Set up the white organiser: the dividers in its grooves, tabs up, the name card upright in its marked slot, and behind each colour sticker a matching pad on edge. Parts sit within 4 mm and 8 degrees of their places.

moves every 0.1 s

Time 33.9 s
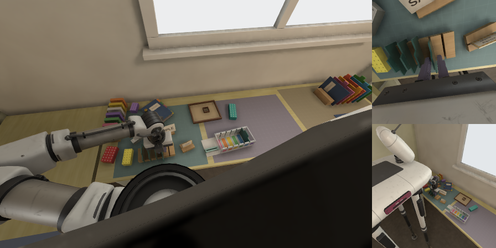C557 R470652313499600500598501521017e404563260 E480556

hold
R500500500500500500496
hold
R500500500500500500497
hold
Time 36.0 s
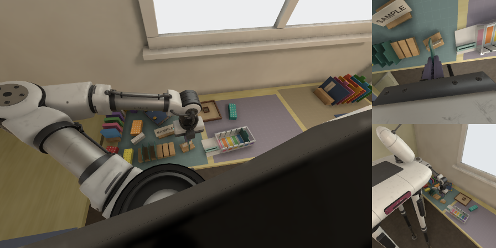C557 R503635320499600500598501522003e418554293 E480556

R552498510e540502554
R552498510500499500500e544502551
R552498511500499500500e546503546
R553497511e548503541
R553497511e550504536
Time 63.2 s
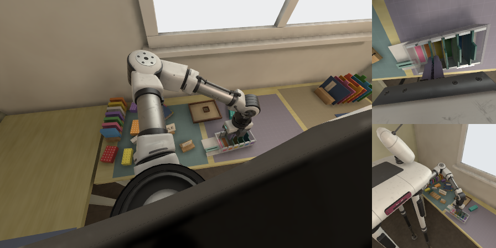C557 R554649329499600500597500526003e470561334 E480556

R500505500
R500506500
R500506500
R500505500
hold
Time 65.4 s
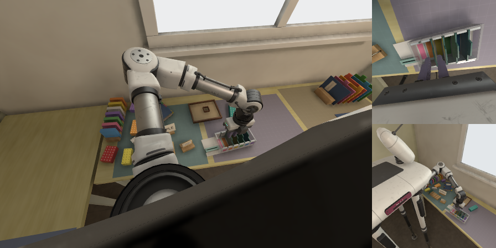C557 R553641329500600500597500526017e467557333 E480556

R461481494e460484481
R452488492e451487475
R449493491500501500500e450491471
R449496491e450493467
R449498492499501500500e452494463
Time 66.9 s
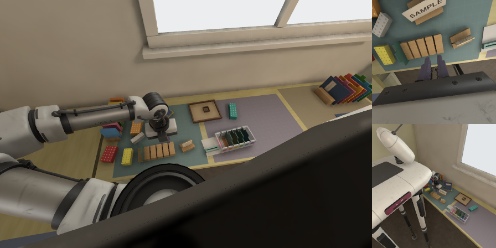C557 R473635315500600500598500522017e408548260 E480556

R448503492
R450507493500501500500e499504453
R456511493e500505462
R465514494e500506474
R480514497
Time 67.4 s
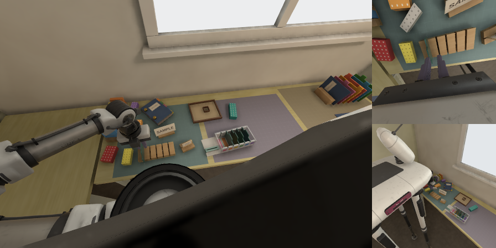C557 R449639311500600500598500521017e406551238 E480556

R491512499
R498507500
R499503500
hold
hold
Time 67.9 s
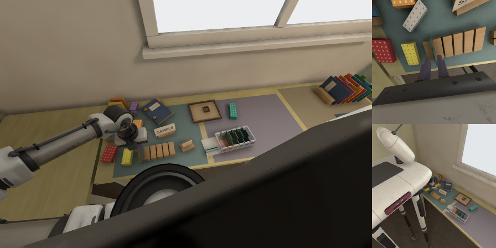C557 R446643311500600500598500521017e406553237 E480556

hold
R501506500
R501512500
R500516500
R500517500
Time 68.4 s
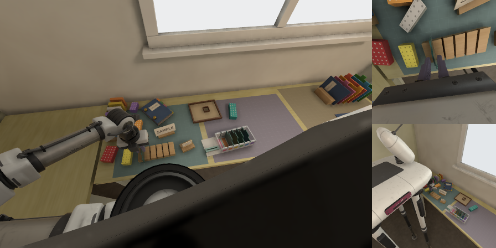C557 R446647311500600500598500521017e405556238 E480556

R500514500
R500509500
R500504500
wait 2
R500500500500500500495
hold
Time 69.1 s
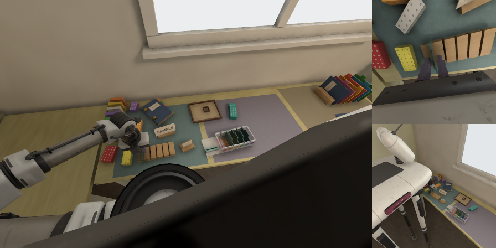C557 R446651311500600500598500521017e404559239 E480556

hold
hold
R500500500500500500497
hold
R500500500500500500497
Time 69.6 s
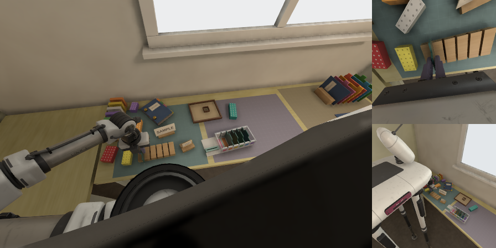C557 R446651311500600500598500521008e404559239 E480556

hold
hold
hold
R500492500500500500497
R500483500e504487498
R502475500e505481496
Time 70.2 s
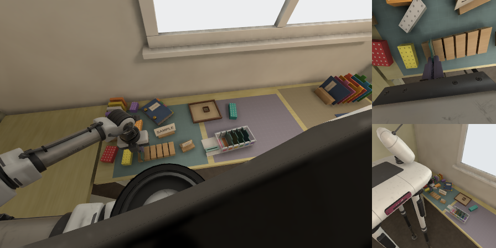C557 R446647311499600500598501521003e405556239 E480556

R507471502500500500504
R522473504
R538479506
R549486507500499500500e501491541
R552491508e503492550
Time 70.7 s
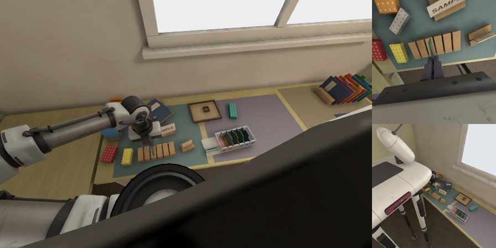C557 R461636313499600500598501521003e406549248 E480556

R553495508e506496556
R553497509e509499559
R554497508500499500500e515499563
R554497508e519499563
R553497508e526499562
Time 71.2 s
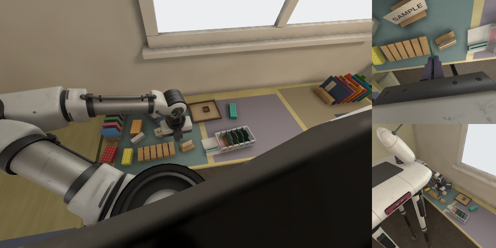C557 R489634318499600500597501523003e413547280 E480556

R553498509500499499500e531500560
R553498509e536500557
R553498508500499500500e540501554
R553498508500499500500e544502550
R554498508e546503545
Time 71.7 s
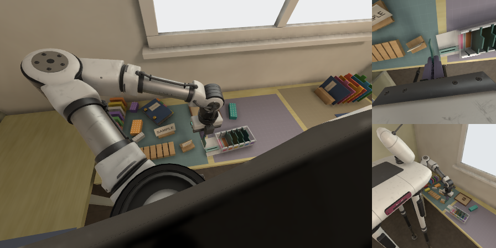C557 R518632322499600500597501524003e433547310 E480556

R554500509500499499500e549505541
R552503509e549504535
R548507508
R541511506500500500500
R526513504
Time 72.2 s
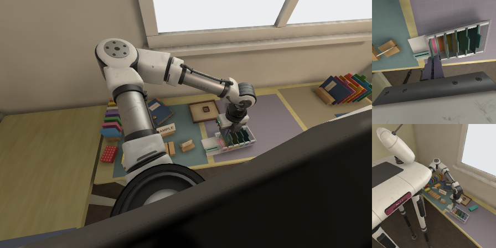C557 R545636327499600500597501525003e458551328 E480556

R513513502
R504509500
R501504500
hold
hold
R499501500
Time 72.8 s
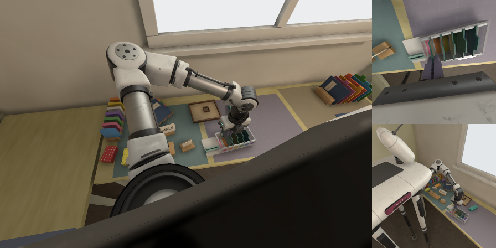C557 R547639327500600500597500525003e462553330 E480556

R499503501
R500505501
R500505500
R500505500
R500506500
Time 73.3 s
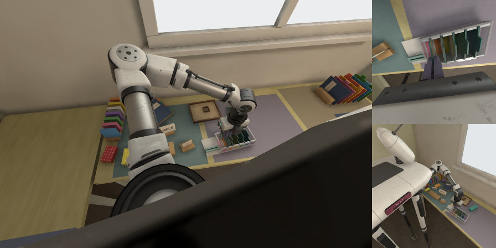C557 R547641327500600500597501525003e462555330 E480556

R500506500
R500506500
R500506500
R500506500e502500501
R501506500
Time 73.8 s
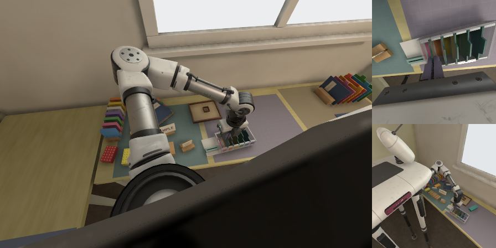C557 R547644327500600500597501525003e462556331 E480556

R501506500
R500506500
R500506500
R500506500
R500506500
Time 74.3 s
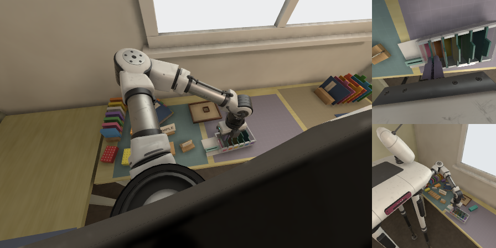C557 R547648327499600500597501526003e463558332 E480556

R500506500
R501506500
R501506500
R501505500
R500506500
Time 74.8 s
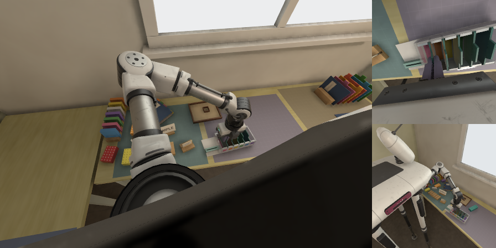C557 R547651327499600500597501526003e464560332 E480556

R500506500
hold
R500500500
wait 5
R500500500500500500514
hold
hold
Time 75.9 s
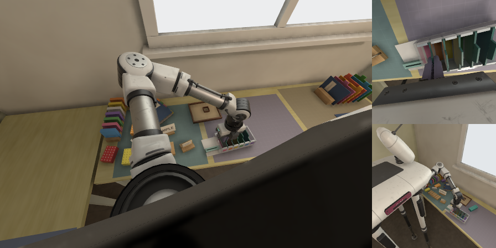C557 R547652327499600500597501526003e464561332 E480556

hold
hold
hold
R500498500
R500491500
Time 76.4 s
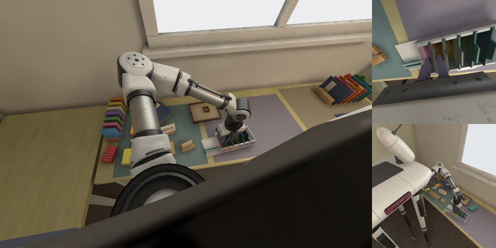C557 R547652327499600500597501526017e463561332 E480556

R499483500
R496477500500502500500
R491477499500506500500
R484482499500511500500
R478489498500515500500e476488487
